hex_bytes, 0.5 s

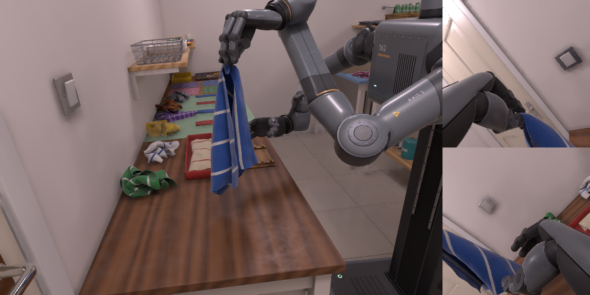R 91 327 818, -31 -1 -95, -95 -1 31, 45, tips 17 16 124, 26 77 125, 6 78 124, -15 78 121. L 8 78 650, -48 82 -32, 69 57 45, 0, tips 16 -38 125, 24 -53 126, 6 -52 125, -13 -48 121. Base. Camera 1325, -3 41 91, 100 8 0

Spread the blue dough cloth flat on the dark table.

80A69597462C7F580B87A8008008008008008008008008008008008007B77B67E97E76A8600FFF800800800800800800800800800800800800800800800
